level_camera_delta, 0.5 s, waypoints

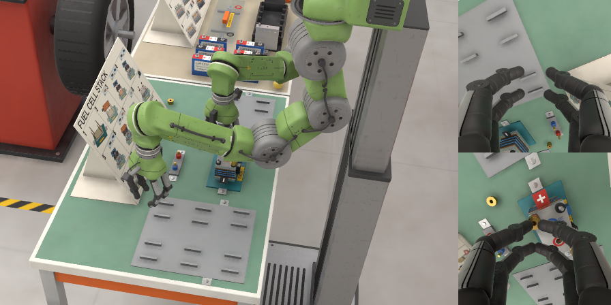R 33 1196 1359, -1 100 0, 84 1 -54, 5, tips 18 -9 144, 18 12 144, -18 5 144, -18 -5 144. L -149 1187 1128, -3 100 -1, -83 -2 56, 28, tips 18 22 147, 18 -22 147, -18 -22 147, -18 22 146. Base. Camera 1296, 3 67 74, 100 -5 0

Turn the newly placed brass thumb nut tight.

R497512503500527499495t501515493i500476490m500481490r500519490 L499501500500500500500t500500501i500500500m500500500r500500500 B500500500
